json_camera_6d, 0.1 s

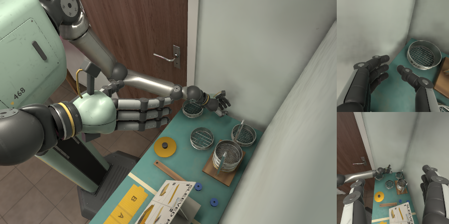R -62 -32 443, 66 -28 70, 74 43 -52, 126, tips 0 -75 145, 23 74 147, 0 74 147, -23 74 147. L 297 -15 1073, 79 30 54, 1 87 -49, 17, tips 0 18 144, 23 -17 147, 0 -17 146, -23 -16 146. Base. Camera 988, -6 -58 -81
{"right": {"position": [-0.062, -0.032, 0.443], "rotation": [0.149, -0.859, -0.489, 0.740, 0.425, -0.521], "gripper": 0.126, "thumb": [0.000, -0.075, 0.145], "index": [0.023, 0.074, 0.147], "middle": [0.000, 0.074, 0.147], "ring": [-0.023, 0.074, 0.147]}, "left": {"position": [0.297, -0.015, 1.073], "rotation": [0.615, -0.392, -0.684, 0.009, 0.871, -0.492], "gripper": 0.017, "thumb": [0.000, 0.018, 0.144], "index": [0.023, -0.017, 0.147], "middle": [0.000, -0.017, 0.146], "ring": [-0.023, -0.016, 0.146]}, "base": [0.000, 0.000, 0.000]}

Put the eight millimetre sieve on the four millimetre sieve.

{"right": {"position": [-0.055, -0.031, 0.445], "rotation": [0.154, -0.858, -0.489, 0.741, 0.428, -0.517], "gripper": 0.126, "thumb": [0.000, -0.075, 0.145], "index": [0.023, 0.074, 0.147], "middle": [0.000, 0.074, 0.147], "ring": [-0.023, 0.074, 0.147]}, "left": {"position": [0.302, -0.013, 1.075], "rotation": [0.620, -0.390, -0.681, 0.009, 0.871, -0.491], "gripper": 0.017, "thumb": [0.000, 0.018, 0.144], "index": [0.023, -0.016, 0.146], "middle": [0.000, -0.017, 0.146], "ring": [-0.023, -0.016, 0.146]}, "base": [0.032, 0.013, -0.035]}
